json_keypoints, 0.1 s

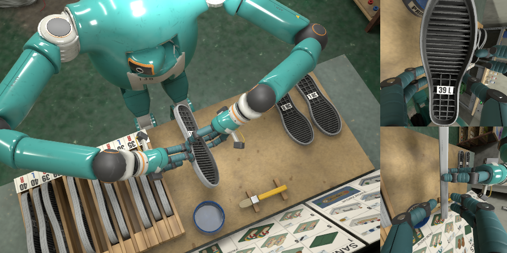R 475 -44 244, 1 71 -71, 0 71 71, 25, tips 0 -22 145, 12 21 146, -12 21 147. L 431 21 194, -2 -71 -70, 0 -70 71, 66, tips 0 43 145, 12 -41 147, -12 -38 146. Base. Camera 727 -110 1118, -35 13 -93, 38 92 -2
{"right": {"points": [474.2, -128.8, 328.4, 474.8, -60.0, 227.5, 474.8, -27.8, 259.7], "thumb": [0.0, -21.8, 145.4], "index": [11.5, 20.9, 146.1], "middle": [-11.5, 20.6, 146.8]}, "left": {"points": [433.6, 106.9, 278.6, 430.8, -8.6, 225.0, 430.5, 51.5, 164.0], "thumb": [0.0, 43.2, 145.0], "index": [11.5, -41.4, 146.7], "middle": [-11.5, -37.7, 146.1]}, "base": [0.0, 0.0, 0.000]}

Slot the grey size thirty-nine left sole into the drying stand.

{"right": {"points": [475.0, -127.7, 328.0, 475.1, -60.4, 225.7, 475.2, -25.6, 260.4], "thumb": [0.0, -23.8, 145.4], "index": [11.5, 22.9, 147.1], "middle": [-11.5, 22.6, 146.8]}, "left": {"points": [433.5, 106.4, 278.3, 430.7, -4.0, 219.5, 430.5, 45.9, 168.9], "thumb": [0.0, 18.5, 140.5], "index": [11.5, -21.0, 143.6], "middle": [-11.5, -18.0, 142.3]}}
